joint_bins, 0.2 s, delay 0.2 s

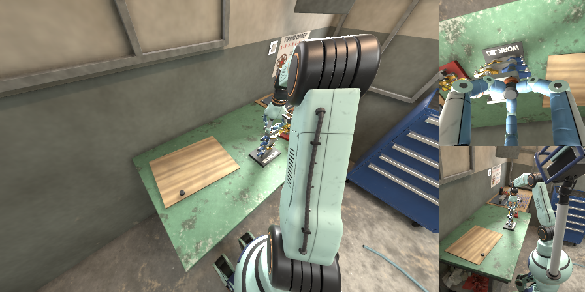R joints 49 22 91 7 60 -102, 336 -388 228, 0 -2 -100, 65 76 -1, 20, tips 0 -20 132, 15 8 132, -16 9 132. Torso joints 241. Base. Head -37 47. Camera 38 162 709, 55 -42 -73, -61 -80 0

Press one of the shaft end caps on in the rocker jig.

128 130 129 128 125 128 8 128 129 127 127 127 127 129 127 127 128 128 128 128 128 128
